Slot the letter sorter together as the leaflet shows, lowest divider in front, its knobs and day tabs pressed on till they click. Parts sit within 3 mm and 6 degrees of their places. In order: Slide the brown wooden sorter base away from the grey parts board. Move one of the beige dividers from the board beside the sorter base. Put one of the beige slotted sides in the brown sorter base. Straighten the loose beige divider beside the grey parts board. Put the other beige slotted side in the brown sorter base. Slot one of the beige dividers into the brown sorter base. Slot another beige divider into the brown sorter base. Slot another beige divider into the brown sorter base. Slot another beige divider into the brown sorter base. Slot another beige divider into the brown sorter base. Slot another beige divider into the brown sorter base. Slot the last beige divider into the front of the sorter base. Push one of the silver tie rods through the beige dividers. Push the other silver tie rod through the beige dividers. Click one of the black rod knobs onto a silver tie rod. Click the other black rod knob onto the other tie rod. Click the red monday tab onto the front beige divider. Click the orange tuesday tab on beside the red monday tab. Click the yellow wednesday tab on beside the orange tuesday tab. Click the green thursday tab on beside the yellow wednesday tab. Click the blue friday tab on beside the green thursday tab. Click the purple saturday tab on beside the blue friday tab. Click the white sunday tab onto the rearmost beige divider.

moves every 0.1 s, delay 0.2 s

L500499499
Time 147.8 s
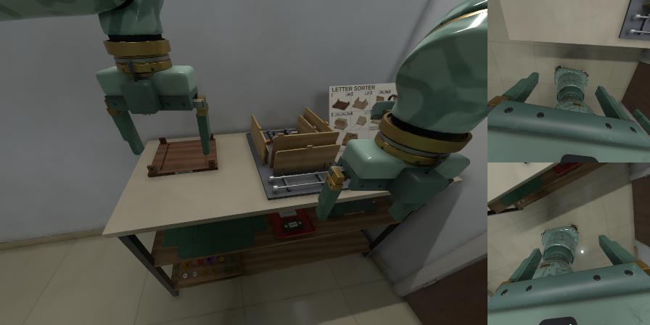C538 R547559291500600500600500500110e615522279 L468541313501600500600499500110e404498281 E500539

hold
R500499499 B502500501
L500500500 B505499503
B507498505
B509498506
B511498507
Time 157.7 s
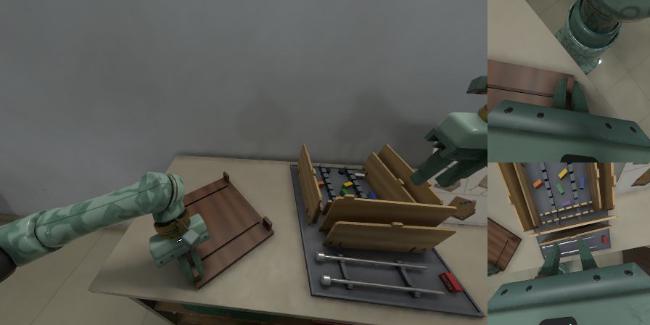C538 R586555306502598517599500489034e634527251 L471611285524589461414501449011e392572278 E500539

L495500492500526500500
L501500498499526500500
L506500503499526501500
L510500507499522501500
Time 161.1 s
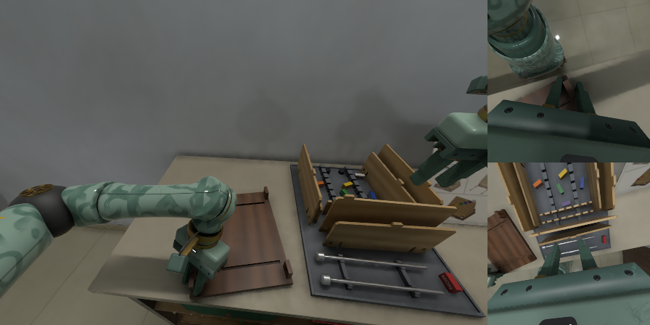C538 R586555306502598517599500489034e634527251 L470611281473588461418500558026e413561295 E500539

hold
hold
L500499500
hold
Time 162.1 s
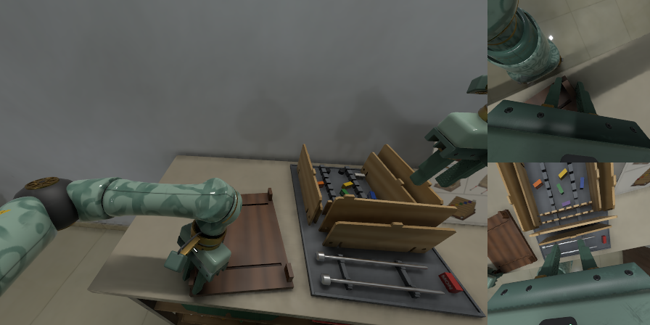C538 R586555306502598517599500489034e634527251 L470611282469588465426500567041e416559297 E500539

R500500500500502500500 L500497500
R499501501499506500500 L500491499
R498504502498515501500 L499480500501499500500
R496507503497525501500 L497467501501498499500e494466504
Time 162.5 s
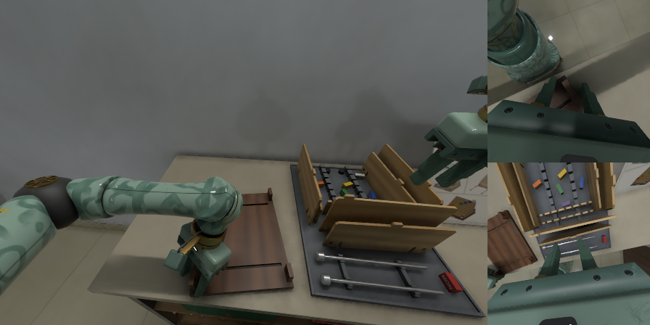C538 R586555306502598517599500487034e634527251 L470610282468588465426500567047e416559297 E500539

R496508505497533501500 L490459506502491497493e480459498
R495509506497539502500 L479457513503481494500
R493511506497542503500 L469461520505471492500
R492511507497543503500 L462466525508465490500
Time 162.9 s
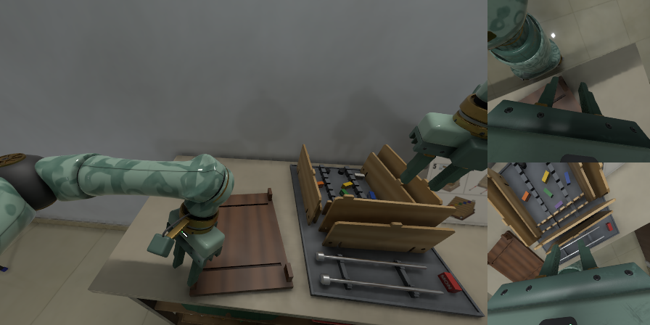C538 R584558309506599511587500451034e632527256 L468596284474590465420501560040e412547298 E500539

R493510507497543504500 L459471528510462490500
R493510507498543505500 L457473531511462492500
R493510507499540504500 L457474532512462494500
R494510507499537504500 L456474533514462495500
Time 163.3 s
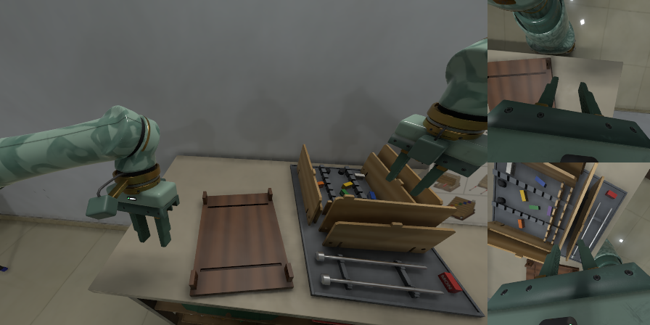C538 R582563311505600502543500409034e629529262 L452583295505596471402509515040e387539283 E500539

R495508505500530503500 L455475532515463497500
R496505503501521502500 L453474532515463499500
R498502501501512501500 L452473533515463501500
R499501500500504501500 L451473533515464502500
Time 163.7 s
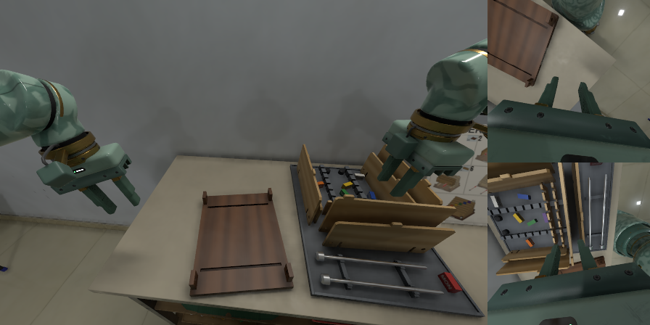C538 R579567314501600500495500400034e628533265 L433572308520598498408518464040e372536264 E500539

R500500500 L453475531514466504500
L458477527512470505500
L467482521509477505500
L477488514506484504500
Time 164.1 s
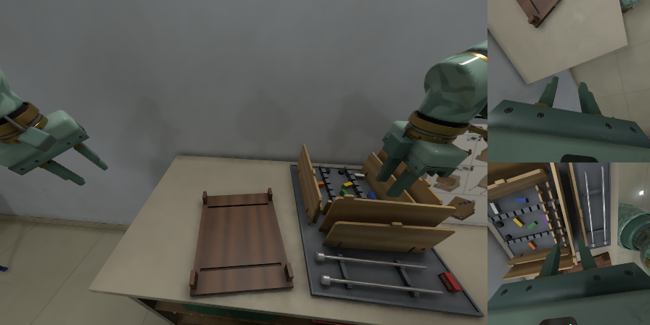C538 R579568315500600500489500401034e628534266 L413561321511596526435527428040e367534253 E500539

L488494508503491503500
L496497503
hold
hold
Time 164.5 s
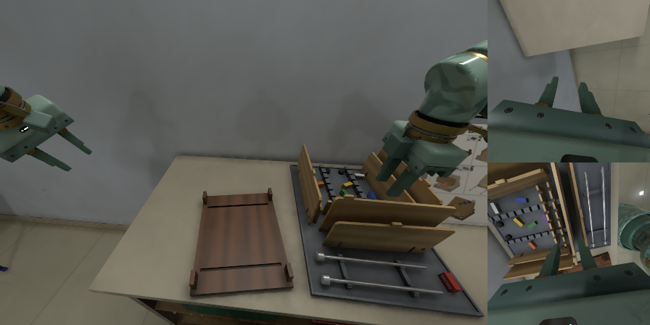C538 R579567315500600500489500401034e628534266 L405557327501594534450530418040e367533253 E500539

hold
hold
hold
L501500500
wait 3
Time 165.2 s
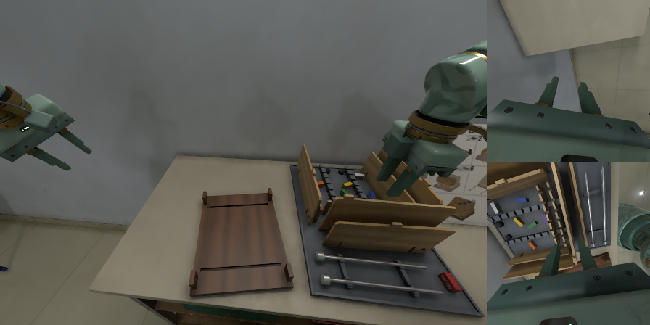C538 R579567315500600500489500401034e628534266 L405557327500594534450529419040e367533253 E500539

R500505499
R499512498
R499520497500501500500
R499524497
R500524498
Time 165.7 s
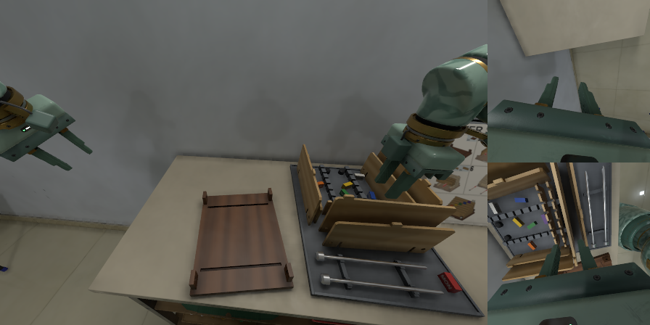C538 R579570314500600500489500401034e628535265 L405557327500594534450529419040e367533253 E500539

R500520499
R500517499
R500513499
R500507500
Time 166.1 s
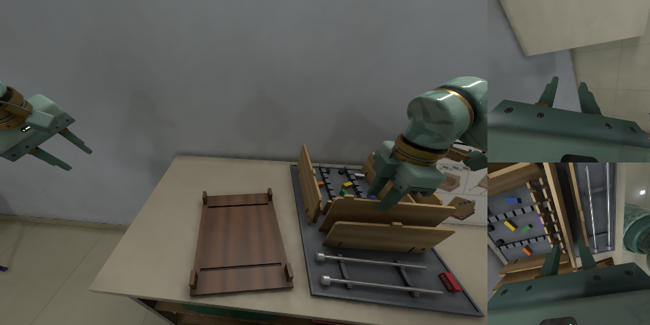C538 R579579314500600500488500401034e629539264 L405557327500594534450529419040e367533253 E500539

hold
hold
R500500499500500500466
L500500499
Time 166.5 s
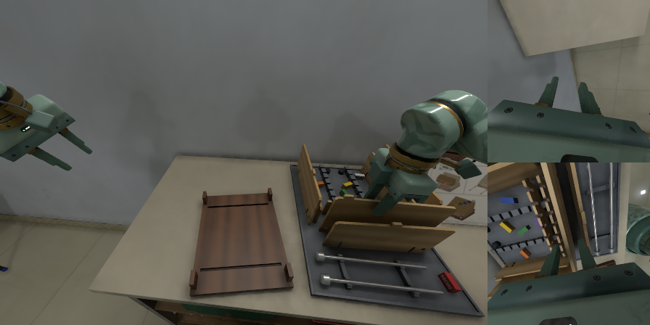C538 R579583314500600500488500401034e629541264 L405557327500594534450529419040e367533253 E500539

hold
hold
hold
hold
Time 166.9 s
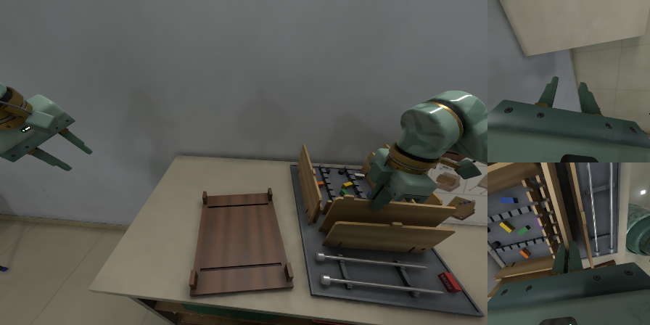C538 R579583314500600500488500401006e629541264 L405557327500594534450529419040e367533253 E500539

R500493500
R500484500
R500469499
R500456499
R500444499
R499439500500499500500
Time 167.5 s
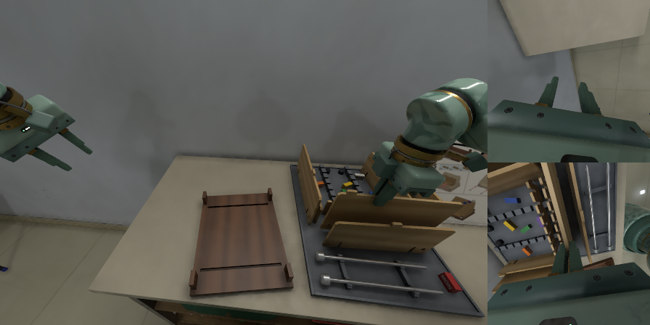C538 R579577314500600500488500401006e628538264 L405557327500594534450529419040e367533253 E500539

R496437501500495500500
R490437502500490500500e484453506
R481441506501480499500e478450508
R472447509501470499500
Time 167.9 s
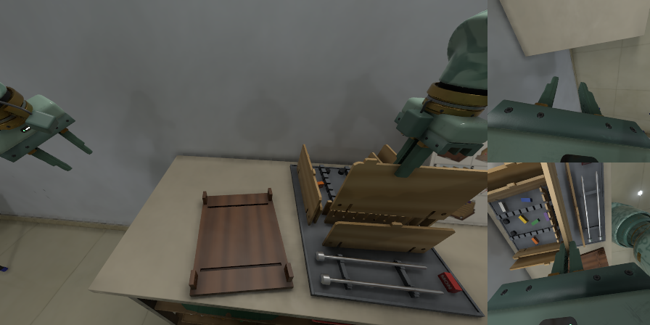C538 R578553314499600500491500400006e625525267 L405557327500594534450529419040e367533253 E500539

R466459512500463499500
R462470514500459500500
R461483514501457500500
R462494514501457500500
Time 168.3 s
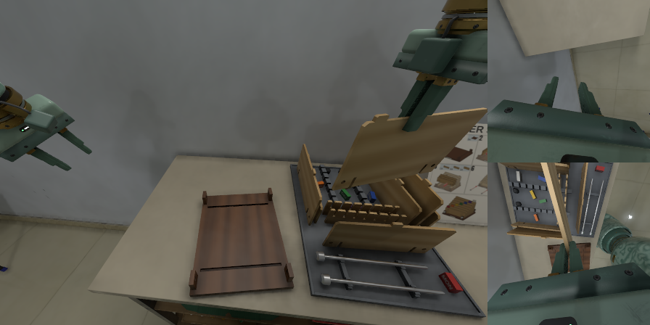C538 R568531317500600499529499404006e614506272 L405557326500594534450529419040e367533253 E500539

R462506514501457500500
R462517514500458500500
R464532514500461500500e480517525
R468545512500465500500
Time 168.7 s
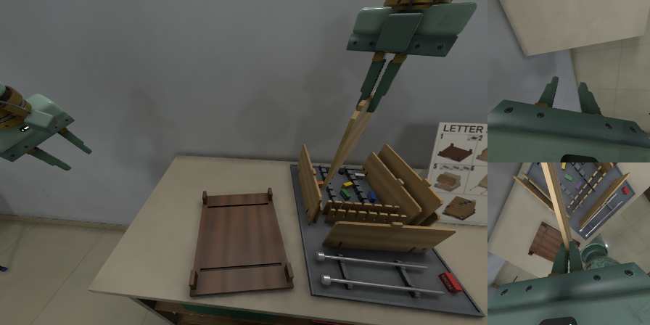C538 R551528324500600500580500439006e601499279 L405557326500594534450529419040e367533253 E500539

R477556509501474500500
R487561505501484500500
R495564502500493501500
R499563500
